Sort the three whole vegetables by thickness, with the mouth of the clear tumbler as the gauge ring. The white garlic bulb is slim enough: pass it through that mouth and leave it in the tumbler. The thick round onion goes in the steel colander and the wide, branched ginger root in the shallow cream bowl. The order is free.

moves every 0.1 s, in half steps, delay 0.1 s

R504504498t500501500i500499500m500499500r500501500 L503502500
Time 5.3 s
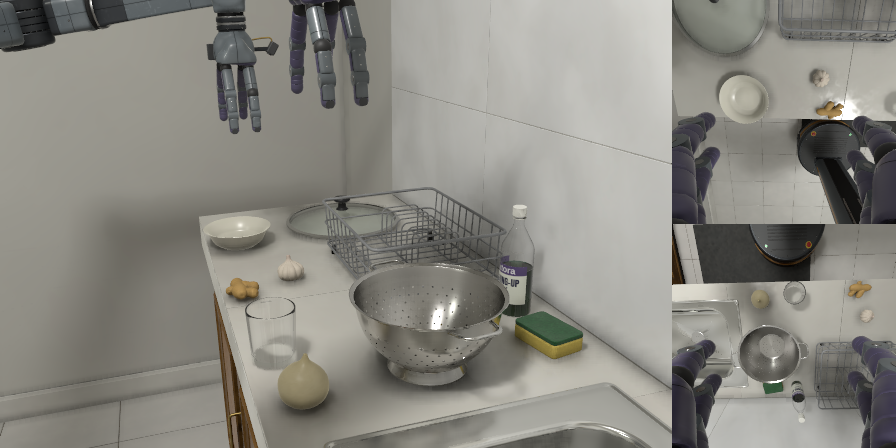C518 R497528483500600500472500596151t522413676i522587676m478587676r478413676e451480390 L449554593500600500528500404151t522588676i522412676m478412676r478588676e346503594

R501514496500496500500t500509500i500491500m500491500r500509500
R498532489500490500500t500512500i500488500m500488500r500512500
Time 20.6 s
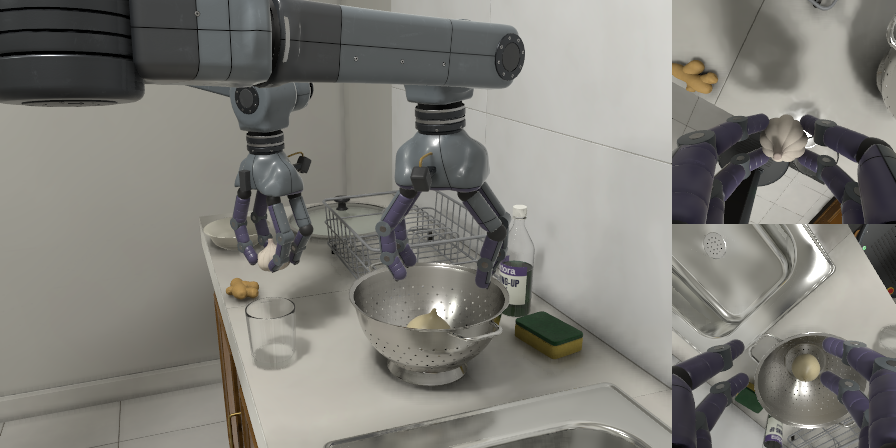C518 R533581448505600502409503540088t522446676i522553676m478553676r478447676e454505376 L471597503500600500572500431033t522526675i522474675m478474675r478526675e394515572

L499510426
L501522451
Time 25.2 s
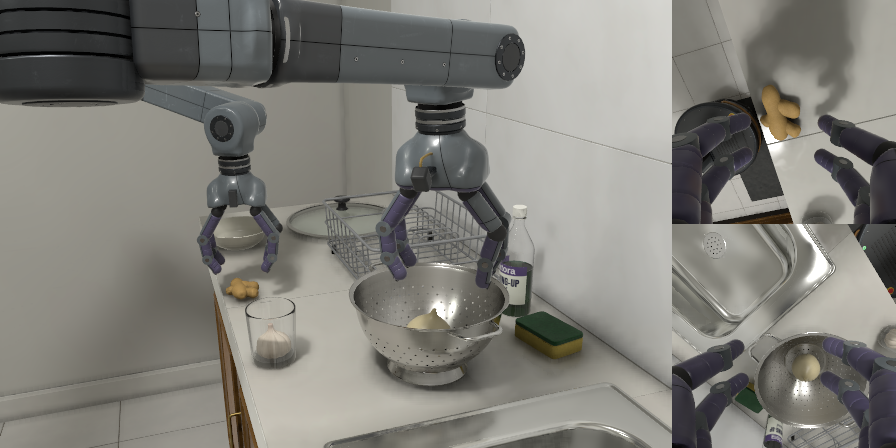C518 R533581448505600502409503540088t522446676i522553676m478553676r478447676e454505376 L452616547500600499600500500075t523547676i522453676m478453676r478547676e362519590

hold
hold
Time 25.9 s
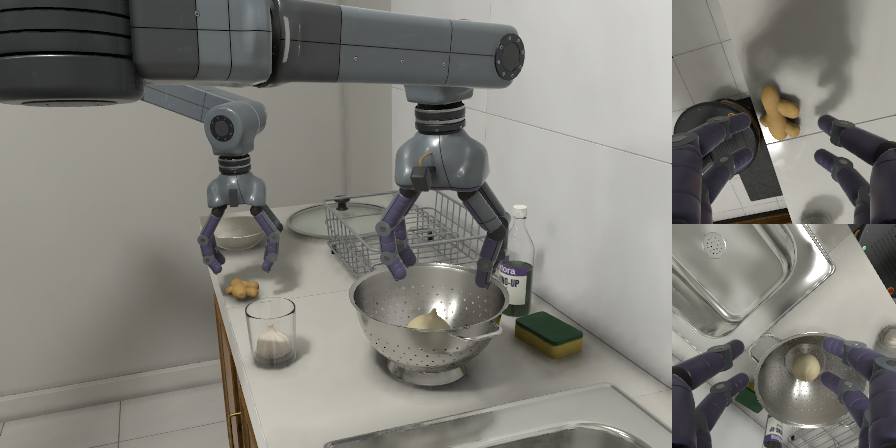C518 R533581448505600502409503540088t522446676i522553676m478553676r478447676e454505376 L452616547500600499600500501075t523547676i522453676m478453676r478547676e362519590

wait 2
L502522501
L502544501
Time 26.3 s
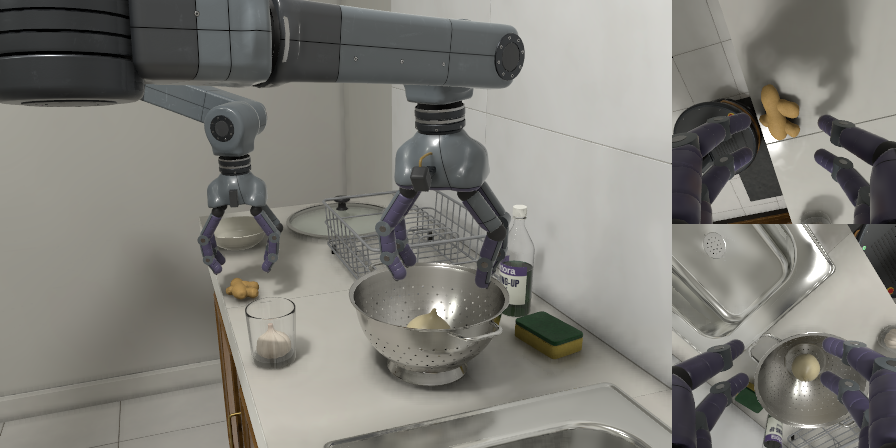C518 R533581448505600502409503540088t522446676i522553676m478553676r478447676e454505376 L452616547500600499600500501075t523547676i522453676m478453676r478547676e362519590

L500556500
L500558500t500496500i500504500m500504500r500496500
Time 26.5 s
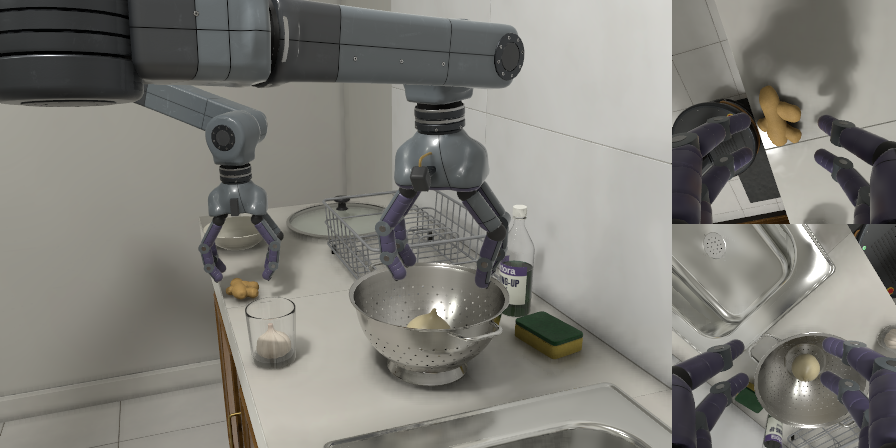C518 R533581448505600502409503540088t522446676i522553676m478553676r478447676e454505376 L452622547500600499600500501075t523547676i522453676m478453676r478547676e363520589

L502550501t500488500i500512500m500512500r500488500
L503536500t500488500i500512500m500512500r500488500
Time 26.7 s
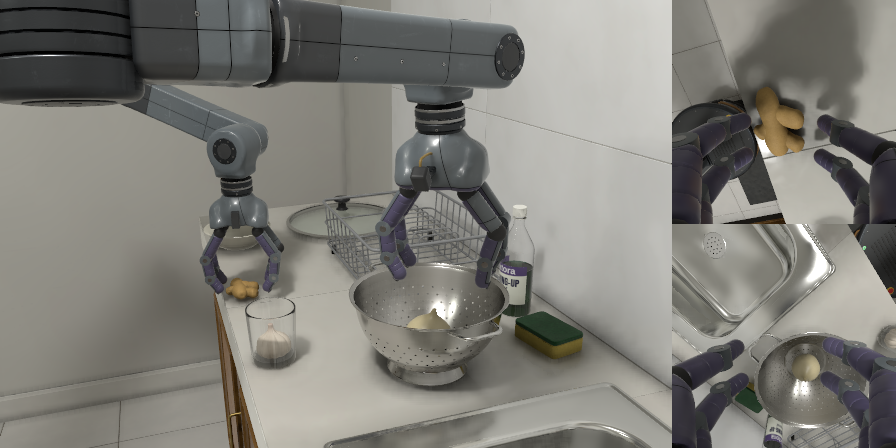C518 R533581448505600502409503540088t522446676i522553676m478553676r478447676e454505376 L452628547500600499600500501071t523545676i522455676m478455676r478545676e364522589

L503518500t500488500i500512500m500512500r500488500
L501508498t500488500i500500499m500513500r500487500
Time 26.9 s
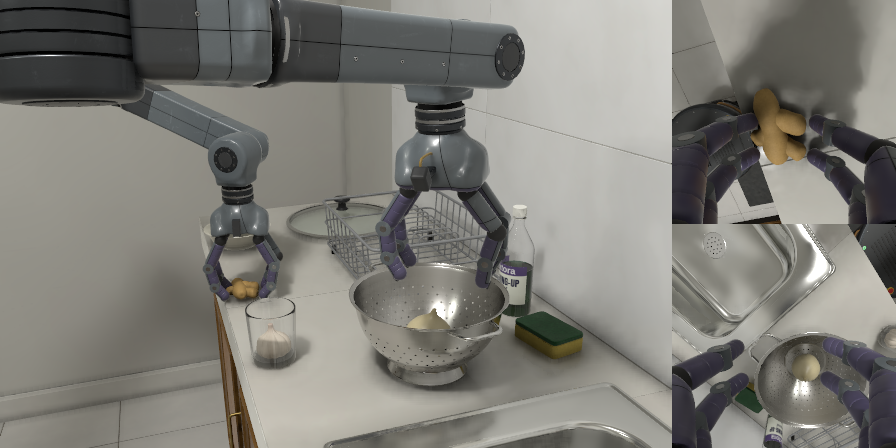C518 R533581448505600502409503540088t522446676i522553676m478553676r478447676e454505376 L452631547500600499600500501053t523535676i522463676m478464676r478537676e365524588

Lt499500500i500498500m500513500r500487500
L502504501m500513500r500501500
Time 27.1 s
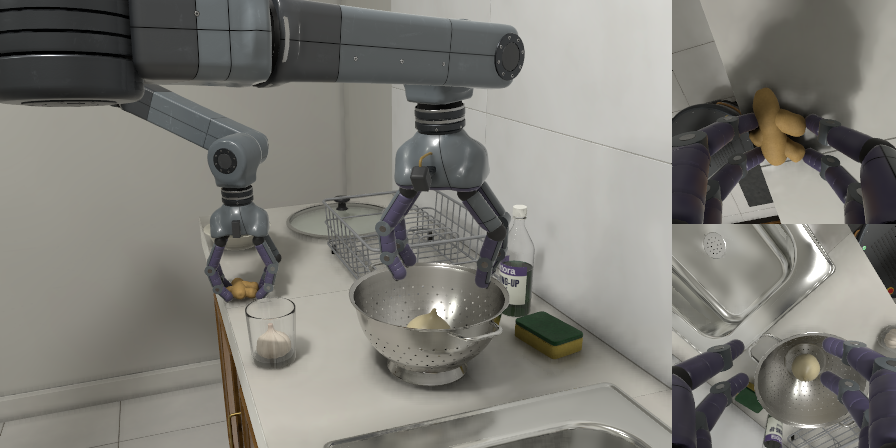C518 R533581448505600502409503540088t522446676i522553676m478553676r478447676e454505376 L452631547500600500600500501050t523531676i522461676m478470677r478531677e365524588

Lt500496499i500508499m500505498r500496498
Lt500489498i500513498m500510496r500488496
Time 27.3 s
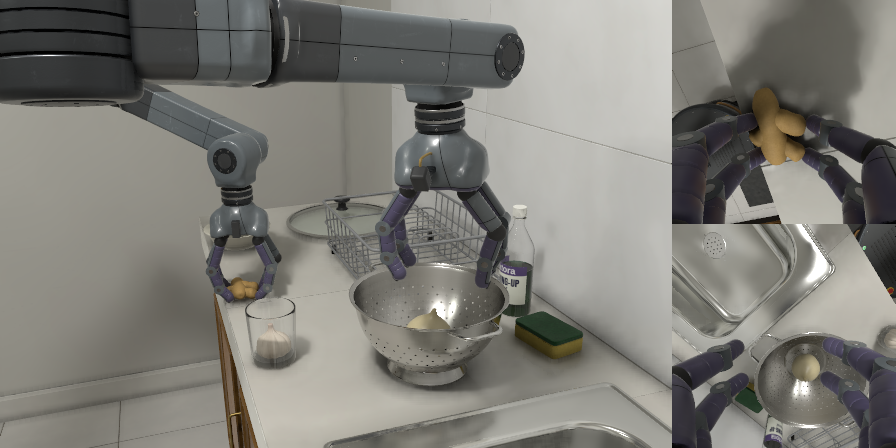C518 R533581448505600502409503540088t522446676i522553676m478553676r478447676e454505376 L452631547500600499600500501053t522534676i522462676m478473678r478533677e365524588

Lt500485497i500517496m500514494r500480494
Li500517496m500516495
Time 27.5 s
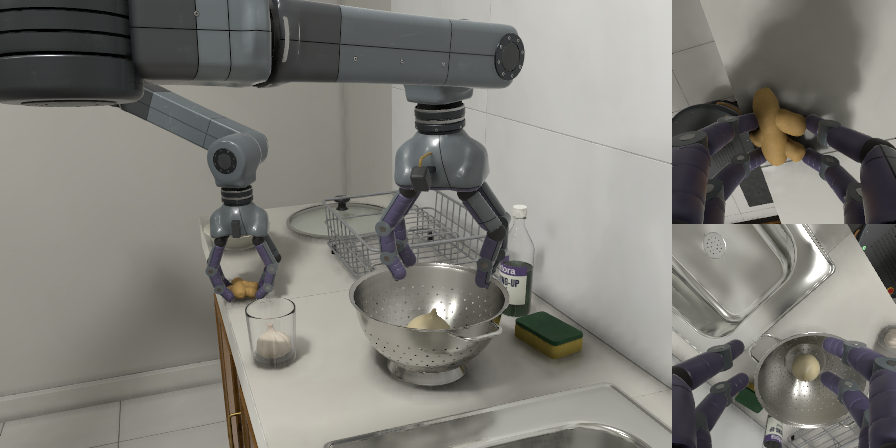C518 R533581448505600502409503540088t522446676i522553676m478553676r478447676e454505376 L452631547500600499600500501048t522531676i522463676m478473676r478531676e365524588

Lm500516495r500483495
hold
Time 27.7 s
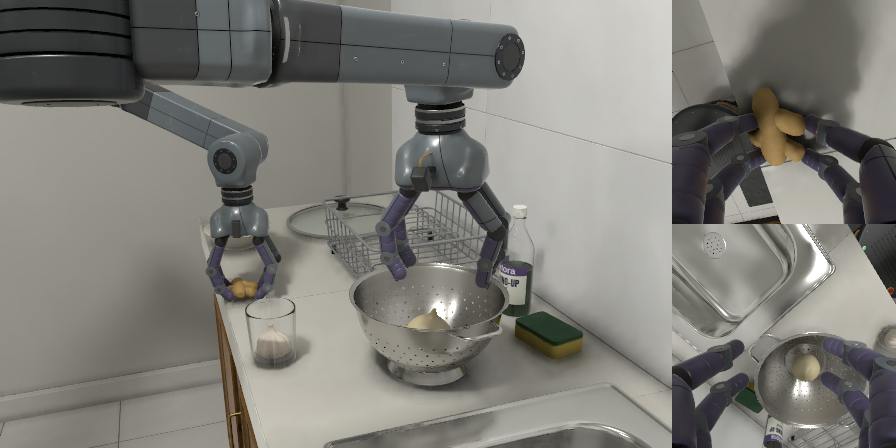C518 R533581448505600502409503540088t522446676i522553676m478553676r478447676e454505376 L452631547500600500600500501048t522531676i522464676m478473676r478530676e365524588

hold
hold
L500504500
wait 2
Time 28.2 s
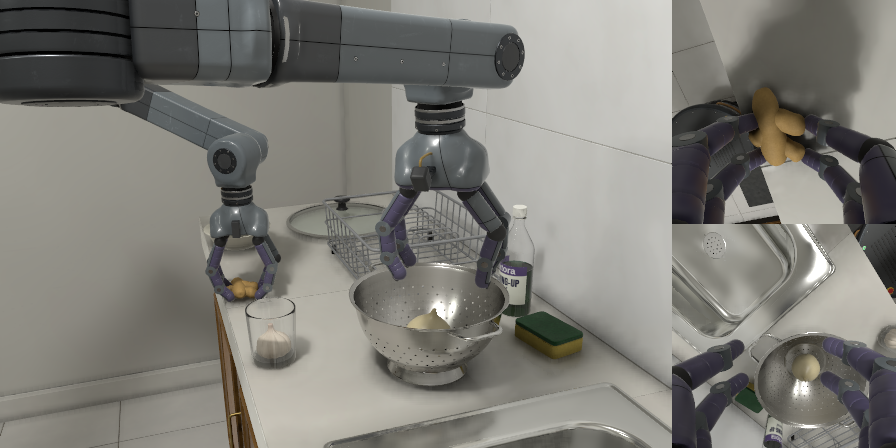C518 R533581448505600502409503540088t522446676i522553676m478553676r478447676e454505376 L452631547500600500600500501048t522531676i522464676m478473676r478530676e365524588

L502506501
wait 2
L502484501
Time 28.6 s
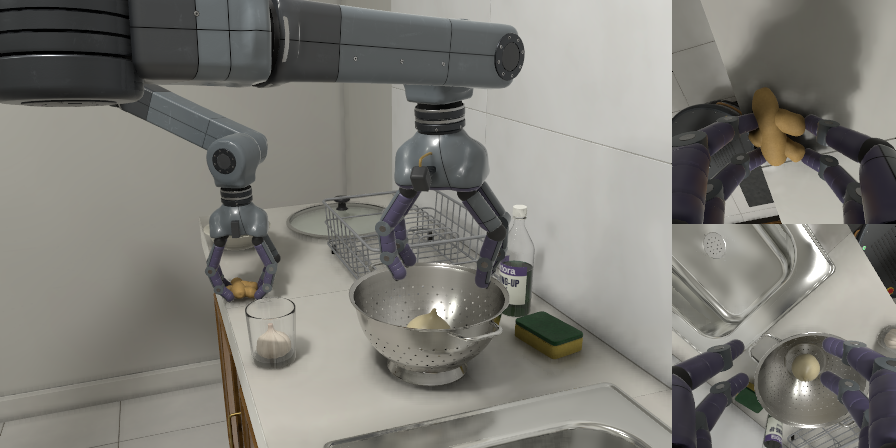C518 R533581448505600502409503540088t522446676i522553676m478553676r478447676e454505376 L452631547500600500600500501048t522531676i522464676m478473676r478530676e365524588

L501462506e483478510
L498444526e472468514
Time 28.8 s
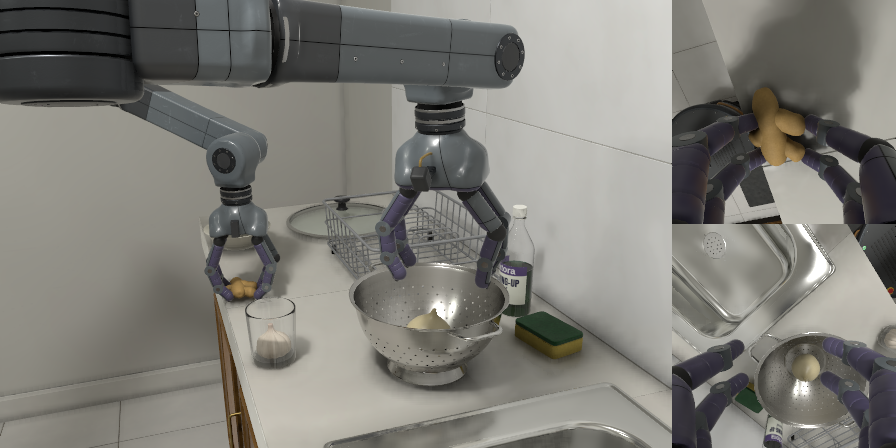C518 R533581448505600502409503540088t522446676i522553676m478553676r478447676e454505376 L451630547500600500600500501047t522530676i522464676m478473676r478530676e364523588

L494438550502502501500
L488452578
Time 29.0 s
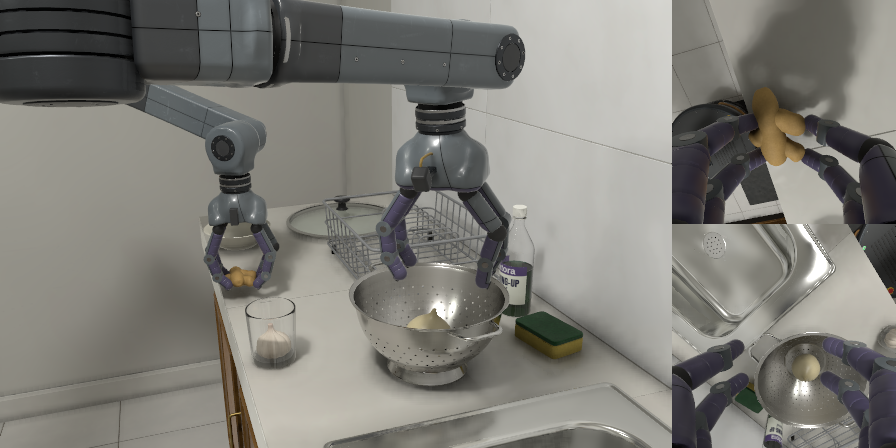C518 R533581448505600502409503540088t522446676i522553676m478553676r478447676e454505376 L451623549500600500600500501047t522530676i522464676m478473676r478530676e362520590

L485474600499502502500
L483486609499504502500
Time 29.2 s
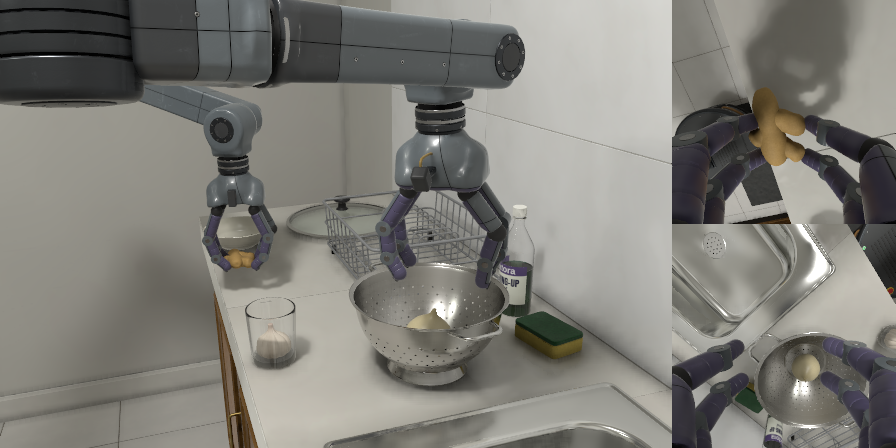C518 R533581447505600503409503540088t522446676i522553676m478553676r478447676e454505376 L450617557500600500600500500047t522530676i522464676m478473676r478530676e357518591

L483488609
L484486607500502500500
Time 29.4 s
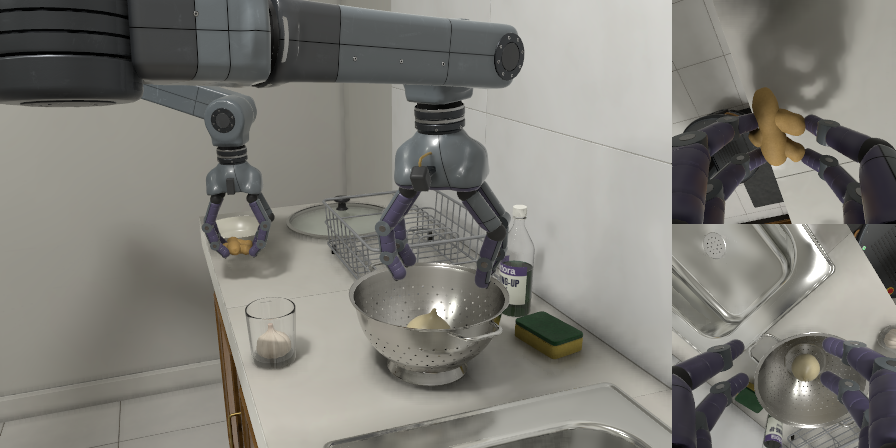C518 R533581448505600502409503540088t522446676i522553676m478553676r478447676e454505376 L447615569500600500600500498047t522530676i522464676m478473676r478530676e351517593

L484486607500502500500
L483486609502502501500
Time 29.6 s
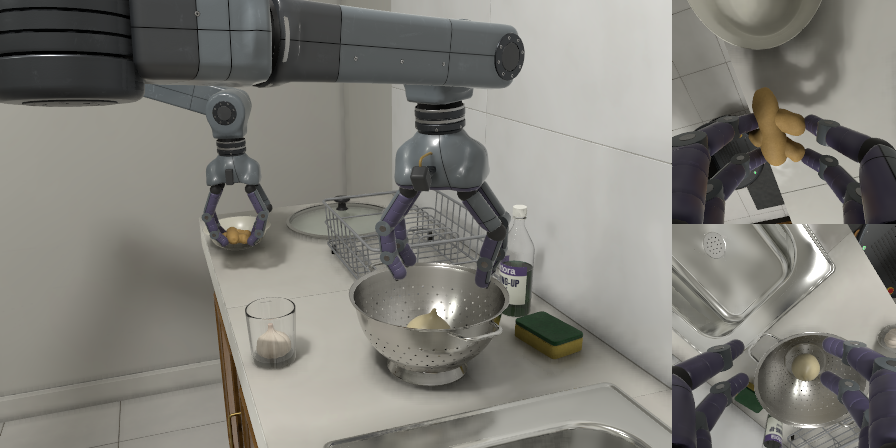C518 R533581448505600502409503540088t522446676i522553676m478553676r478447676e454505376 L445613581500600499600500498047t522530676i522464676m478473676r478530676e347516594

L483486609502504501500
L484486607
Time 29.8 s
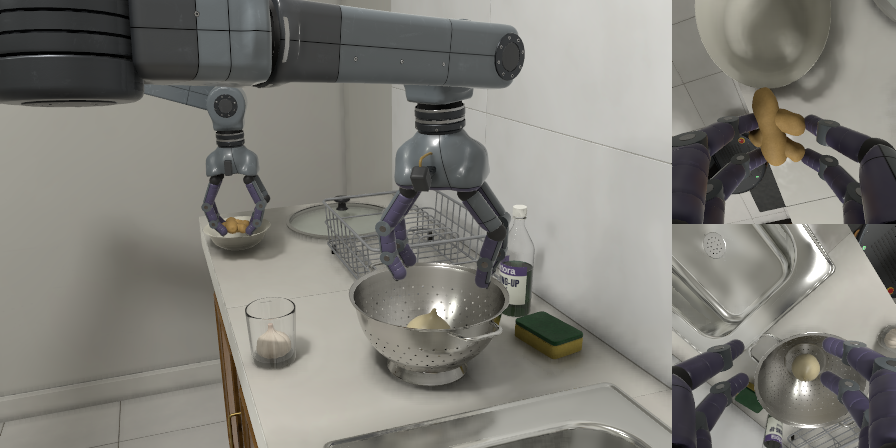C518 R533581448505600502409503540088t522446676i522553676m478553676r478447676e454505376 L443612593500600500600500497047t522530676i522464676m478473676r478530676e344515594

L483490606500502500500e480488503
L486502594501502498500
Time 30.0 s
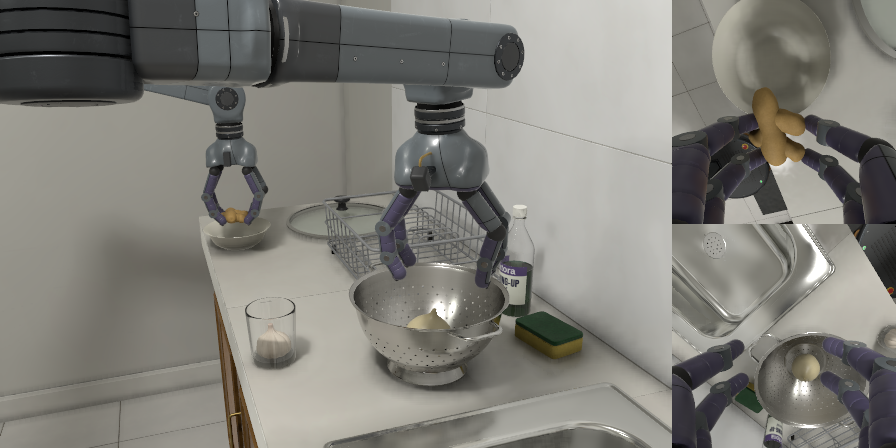C518 R533581448505600502409503540088t522446676i522553676m478553676r478447676e454505376 L441610605500600499600500495047t522530676i522464676m478473676r478530676e342515594

L488516578503502500500
L492526549502502501500t500487496i500518496m500515496r500484496
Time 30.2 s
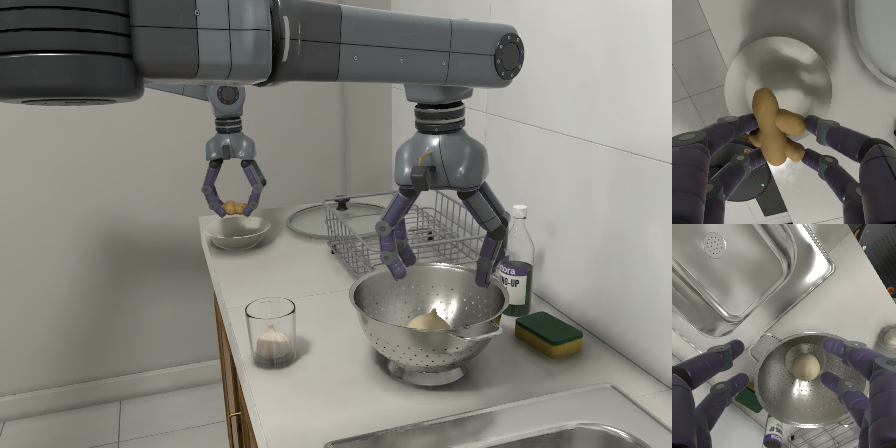C518 R533581448505600502409503540088t522446676i522553676m478553676r478447676e454505376 L439609616500600499600500494047t522530676i522464676m478473676r478530676e342514594

L498526526
L503518510
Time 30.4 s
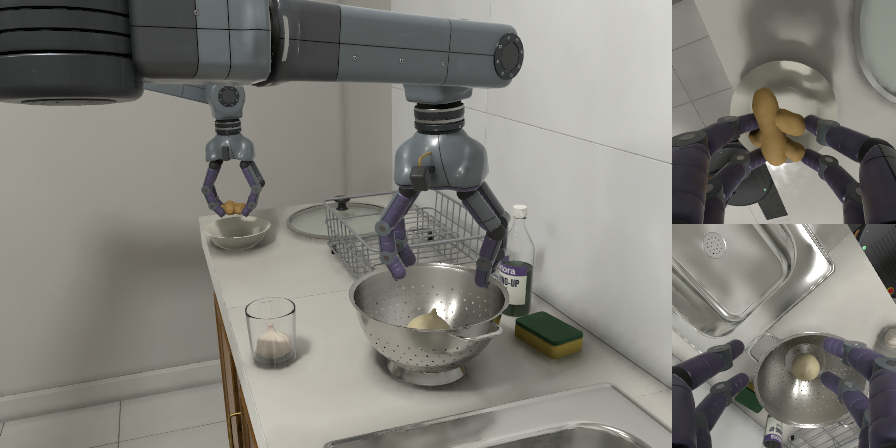C518 R533581448505600502409503540088t522446676i522553676m478553676r478447676e454505376 L437612622500600499600500494047t522530676i522464676m478473676r478530676e343515594

hold
hold
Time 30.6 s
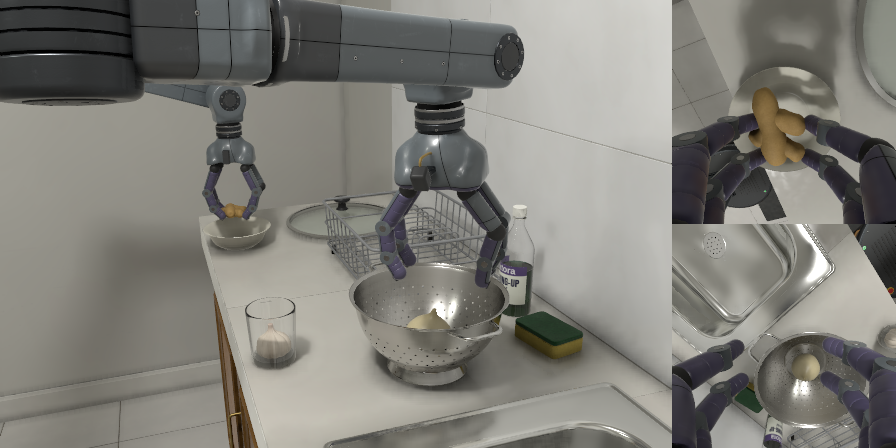C518 R533581448505600502409503540088t522446676i522553676m478553676r478447676e454505376 L438614624500600499600500493047t522530676i522464676m478473676r478530676e343516594

hold
hold
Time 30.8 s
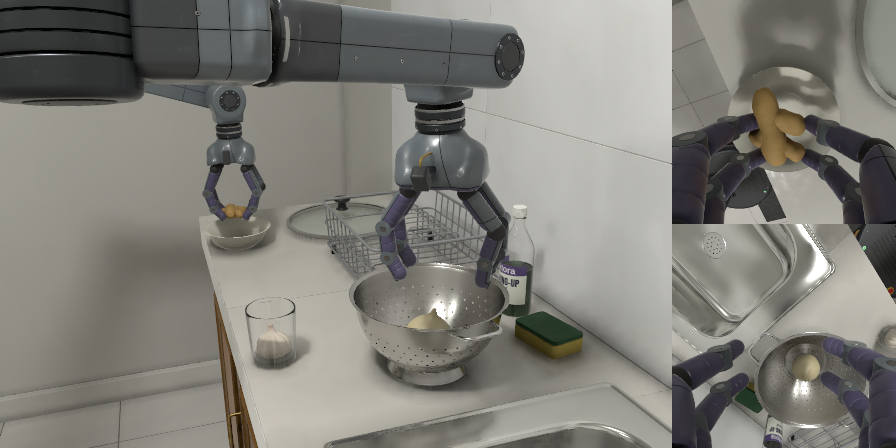C518 R533581448505600502409503540088t522446676i522553676m478553676r478447676e454505376 L438614624500600500600500493047t522530676i522464676m478473676r478530676e343516594

hold
hold
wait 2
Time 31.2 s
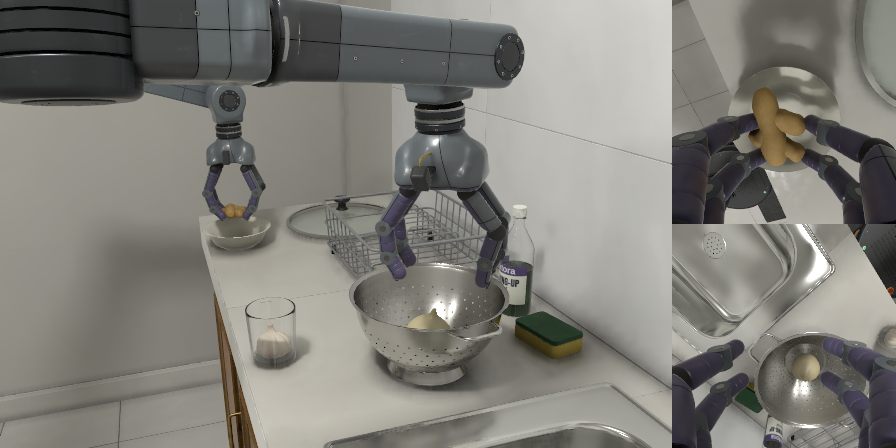C518 R533581448505600502409503540088t522446676i522553676m478553676r478447676e454505376 L438614624500600500600500493047t522530676i522464676m478473676r478530676e343516594

L504520498
L504538498
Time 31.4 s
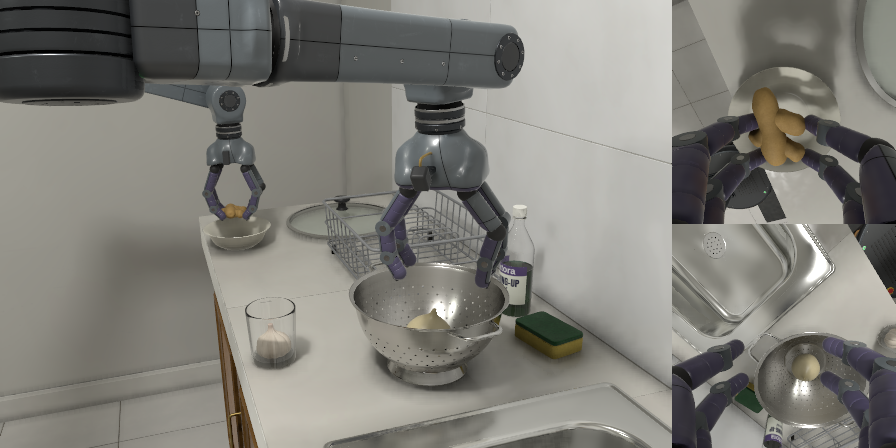C518 R533581448505600502409503540088t522446676i522553676m478553676r478447676e454505376 L438614624500600500600500494047t522530676i522464676m478473676r478530676e343516594

L506550499
L504552501
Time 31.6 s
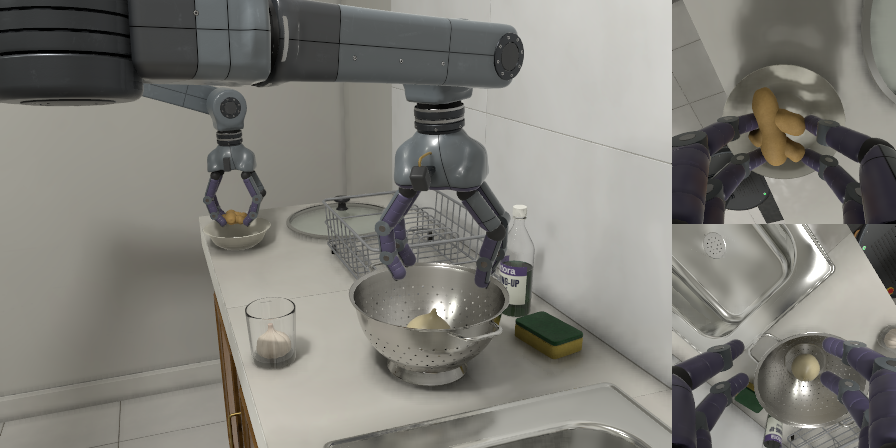C518 R533581448505600502409503540088t522446676i522553676m478553676r478447676e454505376 L438619623500600500600500494047t522530676i522464676m478473676r478530676e344517594

L503546500
L502532501t500490497i500513497m500511497r500488497
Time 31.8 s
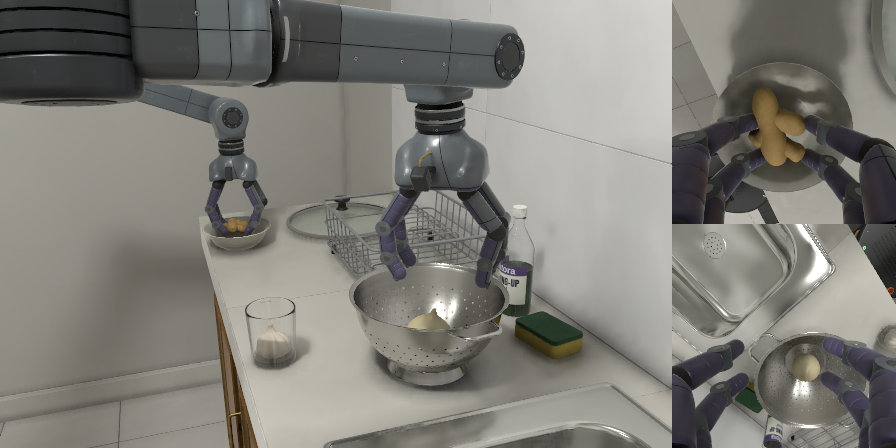C518 R533581448505600502409503540088t522446676i522553676m478553676r478447676e454505376 L438625623500600500600500493047t522530676i522464676m478473676r478530676e346519593

L503516500t500497499i500505499m500504499r500496499
L501506498t500501500i500499500m500499500r500501500
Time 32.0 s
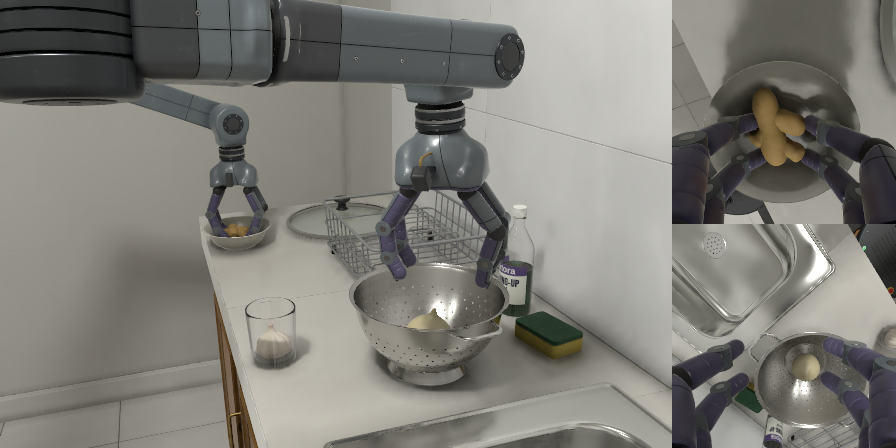C518 R533581448505600502409503540088t522446676i522553676m478553676r478447676e454505376 L438627623500600500600500493048t522531676i522463676m478473676r478530676e347520593

Lt500502500i500498500m500498500r500502500
Lt500503500i500497500m500497500r500503500
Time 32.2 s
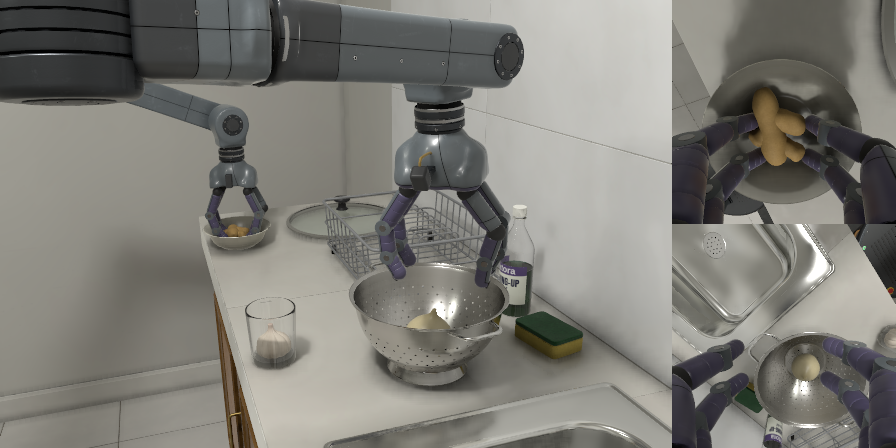C518 R533581448505600502409503540088t522446676i522553676m478553676r478447676e454505376 L438627623500600500600500493051t522532676i522462676m478471676r478531676e348520593

Lt500504500i500496500m500496500r500504500
Lt500504500m500492500r500505500
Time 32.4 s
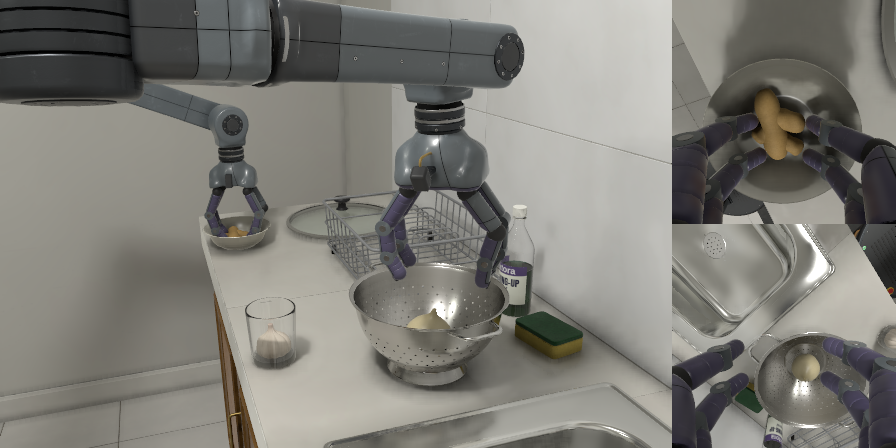C518 R533581448505600502409503540088t522446676i522553676m478553676r478447676e454505376 L438627623500600500600500493054t522534676i522461676m478470676r478533676e347520593

Li500501500
Li500504500m500496500
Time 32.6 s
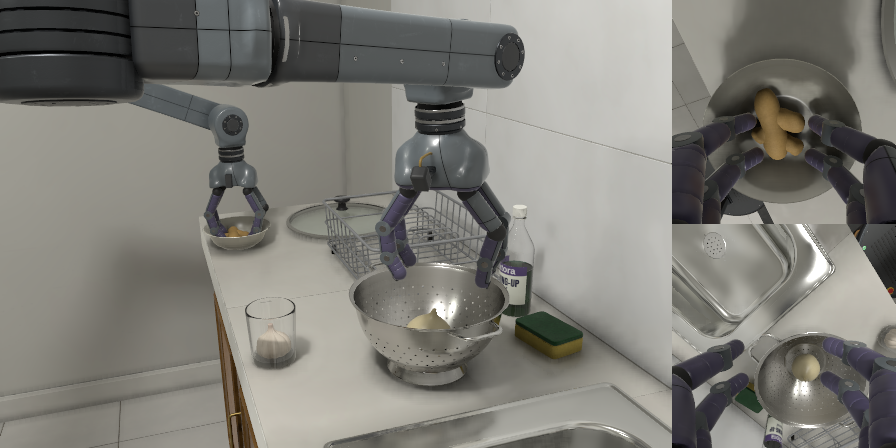C518 R533581448505600502409503540088t522446676i522553676m478553676r478447676e454505376 L438627623500600500600500493059t522537676i522459676m478465676r478536677e347520593

hold
Lr500501499
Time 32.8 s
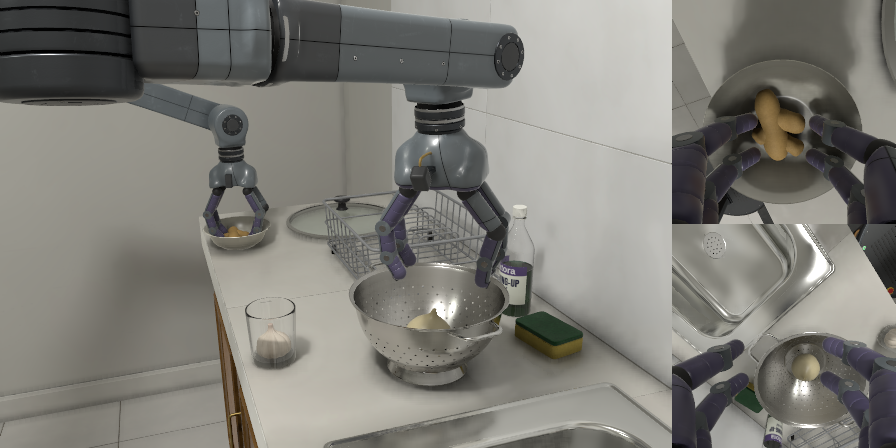C518 R533581448505600502409503540088t522446676i522553676m478553676r478447676e454505376 L438627623500600500600500493057t522537676i522461676m478463676r478537676e347520593

hold
hold
L503484500t500505500i500496500m500495500r500507500
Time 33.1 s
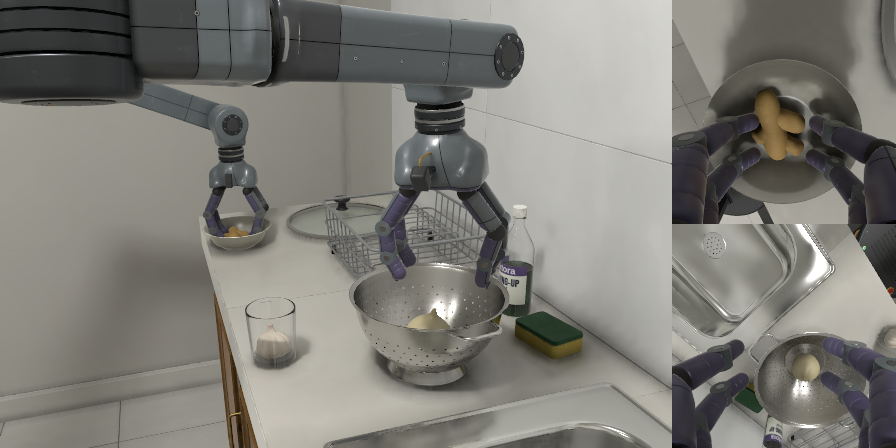C518 R533581448505600502409503540088t522446676i522553676m478553676r478447676e454505376 L438627623500600500600500493055t522537676i522462676m478463676r478537676e347520593

L503460500r500508500
L502436501i500496500r500505500
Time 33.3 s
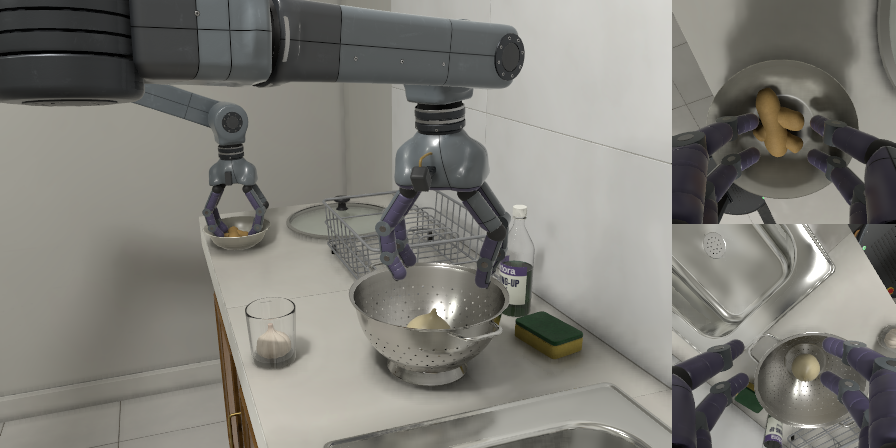C518 R533581448505600502409503540088t522446676i522553676m478553676r478447676e454505376 L438624623500600500600500494060t522540676i522461676m478461676r478540676e347519593

L502416501r500501500
L499402494
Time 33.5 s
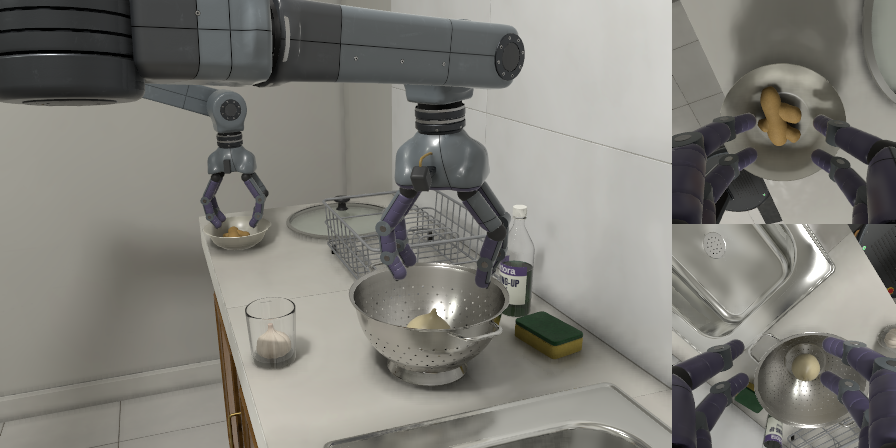C518 R533581448505600502409503540088t522446676i522553676m478553676r478447676e454505376 L438616623500600500600500493064t522542676i522459676m478458676r478543676e344517594

L494402488t500504500i500496500m500496500r500503501
L484416478t500512500i500488500m500488500r500511501
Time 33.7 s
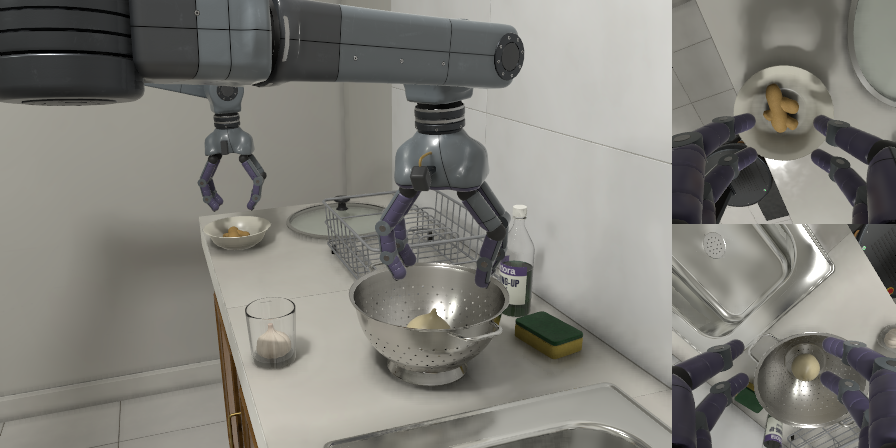C518 R533581448505600502409503540088t522446676i522553676m478553676r478447676e454505376 L437605623501600500600499494065t522542676i522458676m478458676r478543676e341514594

L476434468t500512500i500488500m500488500r500511500
L477458471
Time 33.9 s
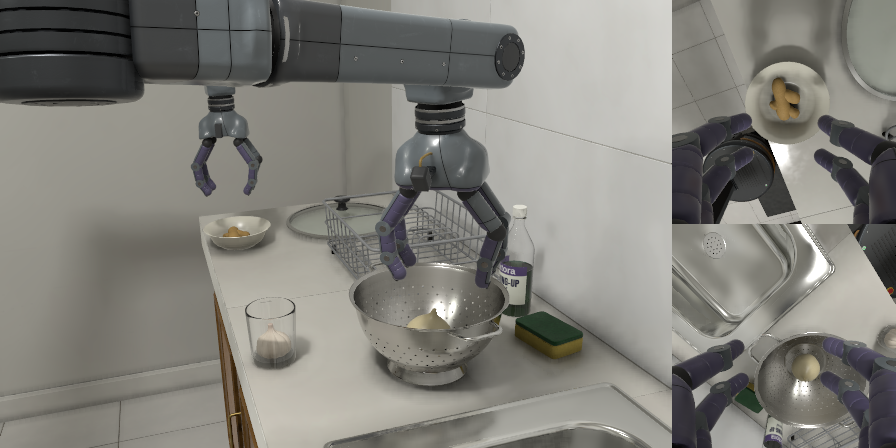C518 R533581448505600502409503540088t522446676i522553676m478553676r478447676e454505376 L435596620501600500600499494080t522550676i522451676m478451677r478549677e336512595

L484478478
L494492488
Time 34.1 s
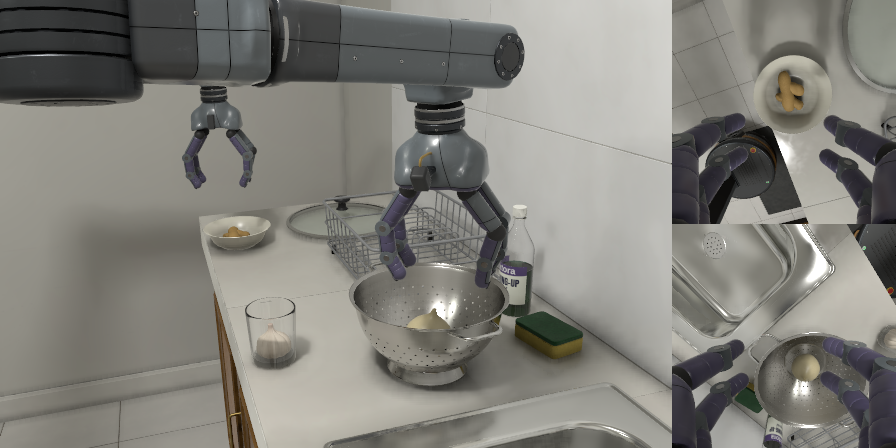C518 R533581448505600502409503540088t522446676i522553676m478553676r478447676e454505376 L432592617501600501600499494089t522554676i522446676m478446676r478554676e332511595

hold
hold
